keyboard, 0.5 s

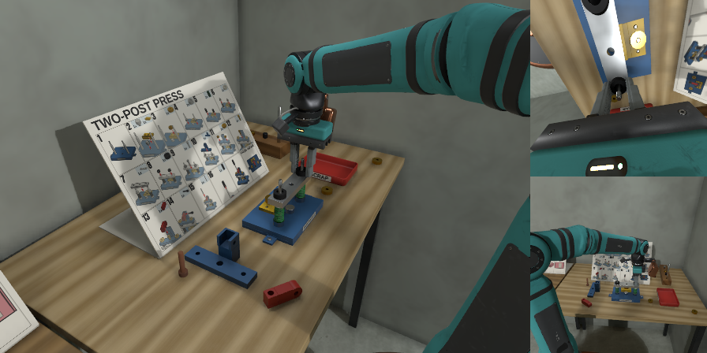R 90 423 752, 0 100 0, -87 0 49, 26. Camera 530, 1 51 86, 100 -1 0

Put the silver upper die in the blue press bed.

> r13 z11
